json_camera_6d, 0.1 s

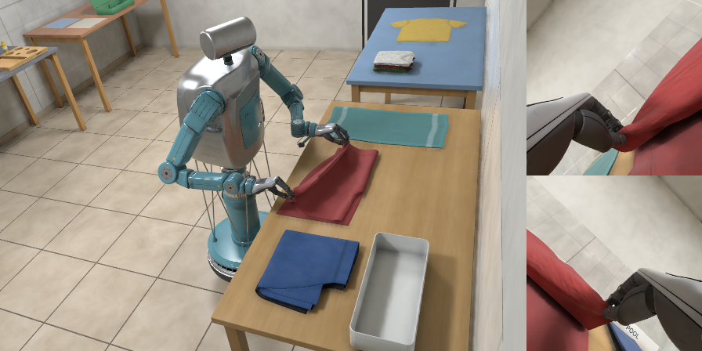R 100 79 1733, 80 59 9, 48 -55 -68, 0, tips 16 39 125, 21 54 127, 3 52 125. L 359 -147 2017, 80 59 9, -48 55 68, 1, tips 16 -36 125, 22 -52 126, 7 -53 126. Base. Camera 1971, -13 -80 -58
{"right": {"position": [0.100, 0.079, 1.733], "rotation": [0.350, -0.588, 0.729, 0.483, -0.554, -0.678], "gripper": 0.000, "thumb": [0.016, 0.039, 0.125], "index": [0.021, 0.054, 0.127], "middle": [0.003, 0.052, 0.125]}, "left": {"position": [0.359, -0.147, 2.017], "rotation": [-0.357, 0.589, -0.725, -0.484, 0.548, 0.683], "gripper": 0.001, "thumb": [0.016, -0.036, 0.125], "index": [0.022, -0.052, 0.126], "middle": [0.007, -0.053, 0.126]}, "base": [0.000, 0.000, 0.000]}

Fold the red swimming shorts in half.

{"right": {"position": [0.116, 0.056, 1.708], "rotation": [0.350, -0.583, 0.733, 0.512, -0.536, -0.671], "gripper": 0.000, "thumb": [0.019, 0.074, 0.107], "index": [0.018, 0.028, 0.114], "middle": [0.005, 0.041, 0.119]}, "left": {"position": [0.368, -0.157, 2.005], "rotation": [-0.349, 0.586, -0.731, -0.508, 0.538, 0.673], "gripper": 0.000, "thumb": [0.019, -0.073, 0.107], "index": [0.018, -0.026, 0.113], "middle": [0.005, -0.040, 0.119]}, "base": [0.000, 0.000, 0.000]}
